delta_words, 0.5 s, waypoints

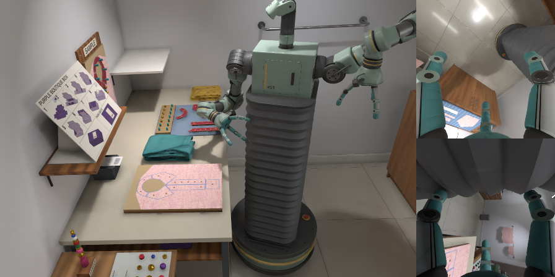R 113 872 1359, 73 25 -63, -26 -76 -60, 142, tips 0 -82 147, 71 41 147, -71 41 147. L 539 593 1087, 0 100 0, -94 0 34, 142, tips 0 82 147, 71 -41 147, -71 -41 147. Base. Camera 1073, -3 55 84, 100 5 0

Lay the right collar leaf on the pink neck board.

R left 75 down 32 away 93 tipnear 18 ccw 14 tipleft 39t500500500i500500500m500500500 L right 0 B500500500
